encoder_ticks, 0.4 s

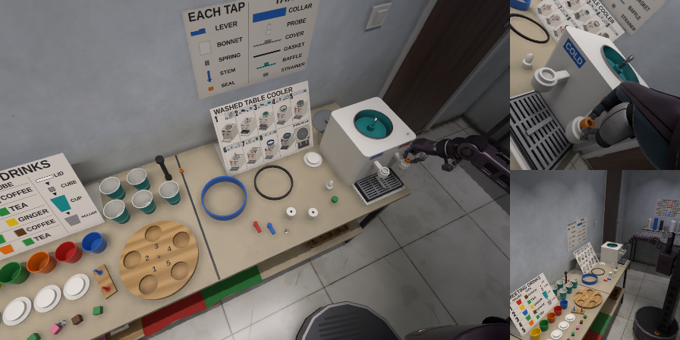R joints 100 45 -96 72 102 -51 -9, 639 -197 187, 8 5 -100, 83 55 9, 6, tips 13 25 104, 14 50 106, 6 38 53, -9 36 47, -18 35 43. Torso joints 551. Base. Camera 184 473 988, 52 -11 -85, -17 -99 2
3184,2558,956,2865,3206,1465,1950,6,13,25,104,14,50,106,6,38,53,-9,36,47,-18,35,43,551,0,0,2048

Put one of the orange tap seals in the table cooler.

3178,2558,957,2863,3205,1469,1947,0,14,35,101,15,39,103,6,38,53,-9,36,47,-18,35,43,551,0,0,2048
